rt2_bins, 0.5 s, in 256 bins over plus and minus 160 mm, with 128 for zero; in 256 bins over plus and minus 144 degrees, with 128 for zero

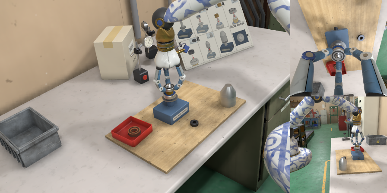R 582 -120 143, 0 0 -100, -51 86 0, 36, tips 0 -27 146, 21 12 146, -24 14 146. Base. Camera 190 803 736, 40 -75 -53, -91 -40 -12

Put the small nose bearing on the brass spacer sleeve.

0 127 128 139 128 128 128 178 128 118 131 138 134 132 118 134 131 128 128 128
